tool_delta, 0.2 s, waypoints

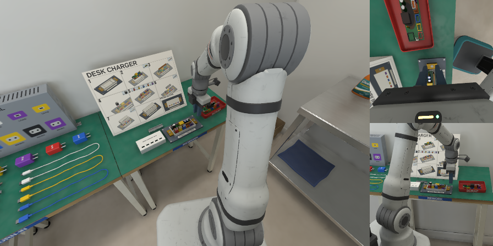R 60 517 543, -1 100 2, 54 2 -84, 19. Camera 1390, 0 74 67, 100 0 0

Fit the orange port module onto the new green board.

R558490500500500498500
